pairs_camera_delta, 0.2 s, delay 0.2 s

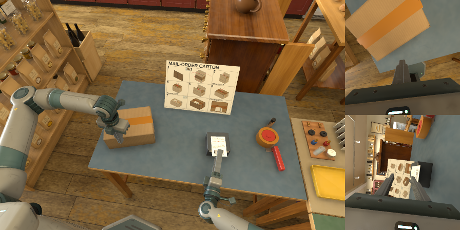R 220 194 938, 28 -74 61, -1 63 78, 60. L -252 122 955, 1 60 80, 96 23 -18, 0. Base. Camera 1029, -2 -57 -82

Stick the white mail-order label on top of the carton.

R: position x=+0 y=+0 z=+1 rotation rx=+0.0 ry=+0.1 rz=+0.0 | L: position x=+0 y=+0 z=+0 rotation rx=+0.0 ry=+0.1 rz=-0.1 | base forward=-1 left=+2 turn_left=-1.4
